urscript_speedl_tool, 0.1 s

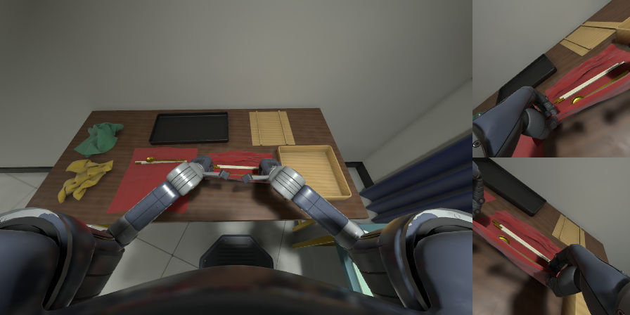R 106 586 282, -6 100 1, 0 -1 100, 0, tips 16 42 122, 21 57 124, 4 57 124, -13 54 122, -27 57 110. L -110 586 294, 6 100 1, -1 1 -100, 0, tips 16 -43 122, 21 -57 124, 5 -58 124, -12 -55 121, -28 -57 109. Base. Head 0 57. Camera 674, 0 84 54, 100 0 0

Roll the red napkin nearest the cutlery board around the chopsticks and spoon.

speedl(in_tool([0.005, 0.064, -0.038, 0.00, 0.00, 0.00]), a=5) # right
rq_move(255) # right
set_thumb([0.000, 0.000, 0.000]) # right
set_index([0.000, 0.000, 0.000]) # right
set_middle([0.000, 0.000, 0.000]) # right
set_ring([0.000, 0.000, 0.000]) # right
set_little([0.000, 0.000, 0.000]) # right
speedl(in_tool([0.003, -0.058, -0.045, 0.00, 0.00, 0.00]), a=5) # left
rq_move(255) # left
set_thumb([0.000, 0.000, 0.000]) # left
set_index([0.000, 0.000, 0.000]) # left
set_middle([0.000, 0.000, 0.000]) # left
set_ring([0.000, 0.000, 0.000]) # left
set_little([0.000, 0.000, 0.000]) # left
set_base([0.000, 0.000, 0.00])
set_head([0.00, 0.00])
